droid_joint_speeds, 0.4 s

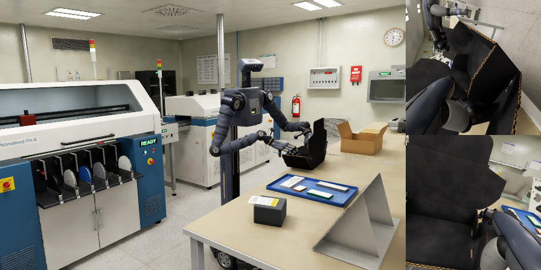R joints -10 22 -29 132 -12 -56 57, 430 -88 922, 36 38 -85, 93 -16 32, 96, tips 14 -28 113, 21 121 114, 4 122 115, -13 123 111, -28 117 92. L joints 14 40 -31 115 50 -49 -65, 507 141 907, 65 2 -76, -2 100 0, 0, tips 15 -38 124, 21 -50 126, 5 -50 125, -12 -49 122, -28 -49 109. Torso joints 762. Base. Camera 1245 -1836 1428, -65 73 -19, 75 66 -3

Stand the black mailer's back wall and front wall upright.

[0.48, -0.04, 0.04, -0.25, 0.54, -0.37, -0.10, 0.00, 0.000, 0.000, 0.000, 0.000, 0.000, 0.000, 0.000, 0.000, 0.000, 0.000, 0.000, 0.000, 0.000, 0.000, 0.000, 0.00, 0.00, 0.00, 0.01, -0.01, -0.01, 0.01, 1.00, 0.000, 0.000, 0.000, 0.000, 0.000, 0.000, 0.000, 0.000, 0.000, 0.000, 0.000, 0.000, 0.000, 0.000, 0.000, -0.002, 0.000, 0.000, 0.000]
